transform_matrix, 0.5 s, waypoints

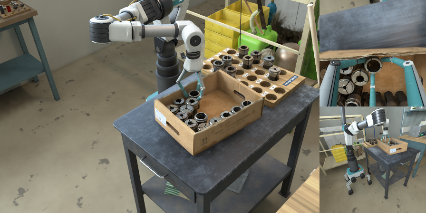R 498 -305 856, 0 0 -100, 67 74 0, 53, tips 0 -31 198, 30 19 199, -28 16 199. Base. Camera 1325 -1201 1771, -60 50 -62, 68 73 -8
matrix: -0.739 0.673 0.002 0.498 0.673 0.739 -0.004 -0.305 -0.004 -0.002 -1.000 0.856; gripper: 0.053; thumb: 0.000 -0.031 0.198; index: 0.030 0.019 0.199; middle: -0.028 0.016 0.199
base: 0.000 0.000 0.000

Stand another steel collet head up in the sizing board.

matrix: -0.734 0.679 0.006 0.496 0.679 0.734 -0.001 -0.304 -0.005 0.004 -1.000 0.922; gripper: 0.038; thumb: 0.000 -0.014 0.194; index: 0.004 0.002 0.191; middle: -0.004 0.003 0.191
